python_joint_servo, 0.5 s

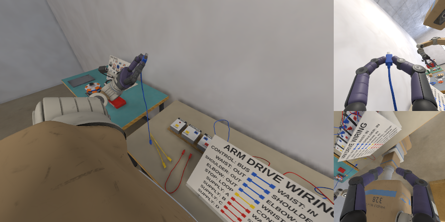R joints 143 47 -125 99 -84 58 -99, 315 -298 1280, -20 36 -91, -57 -80 -19, 28, tips 0 -23 146, 0 22 146. L joints -25 28 58 123 -26 65 150, 237 389 1397, 37 -67 64, -64 -69 -35, 9, tips 0 12 145, 0 -13 146. Torso joints 653. Base. Head 50 44. Camera 66 64 1527, 46 56 -69, 77 -64 0
right.servo_j([2.497, 0.814, -2.182, 1.734, -1.461, 1.008, -1.734])
right.gripper.move(0.028)
right.move_thumb(0.000, -0.023, 0.146)
right.move_index(0.000, 0.022, 0.146)
left.servo_j([-0.429, 0.492, 1.015, 2.139, -0.451, 1.137, 2.625])
left.gripper.move(0.009)
left.move_thumb(0.000, 0.012, 0.145)
left.move_index(0.000, -0.013, 0.146)
torso.move(0.653)
base.move(0.000, 0.000, 0.000)
head.move(0.874, 0.759)

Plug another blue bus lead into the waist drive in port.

left.gripper.move(0.000)
left.move_thumb(0.000, -0.018, 0.125)
left.move_index(0.000, 0.032, 0.112)
head.move(0.871, 0.760)
